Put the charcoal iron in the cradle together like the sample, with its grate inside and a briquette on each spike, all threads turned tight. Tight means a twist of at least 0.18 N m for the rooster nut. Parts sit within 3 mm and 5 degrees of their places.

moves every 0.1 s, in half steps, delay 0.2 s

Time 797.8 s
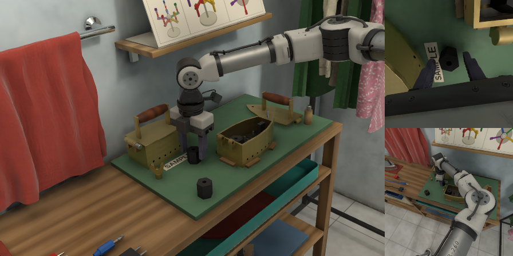C529 R493645475499600501576502435054e582570471

R500500500502500501460
R500500500502500501460
R500500500500500500460
hold
R500500500500500500460
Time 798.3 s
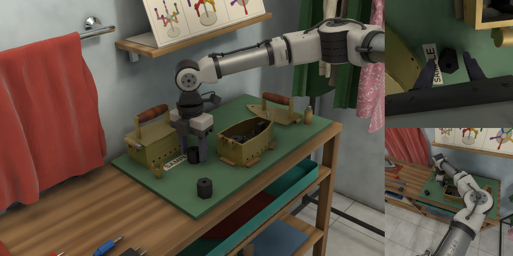C529 R493646475500600500576500435054e582571470

R500500500500500500467
R501498498
R504486493
R510470482501498503500e514476509
R521456463501496503500e529466514
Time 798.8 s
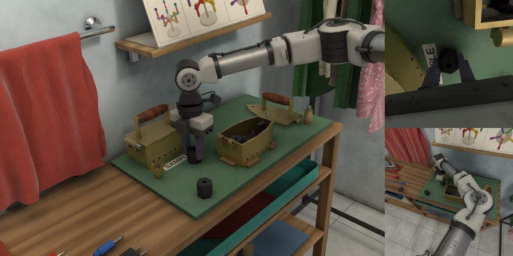C529 R493646474500600500576500435032e582571470

R531446447503496503500
R538432450503496503500
R544418471501496503500e551450518
R554422504
R560436533498498499500
